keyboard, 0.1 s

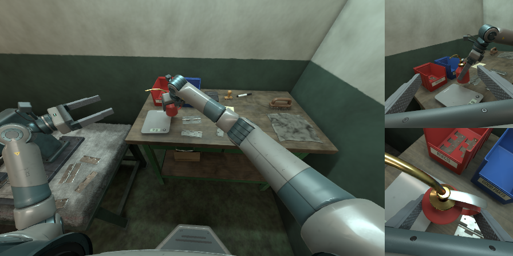R -121 490 655, -22 83 51, 91 0 41, 102. L -389 333 460, 68 7 73, 73 1 -68, 128. Camera 590, 0 72 69, 100 0 0

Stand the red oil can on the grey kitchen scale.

R> a18 f2 s3 q1 x10
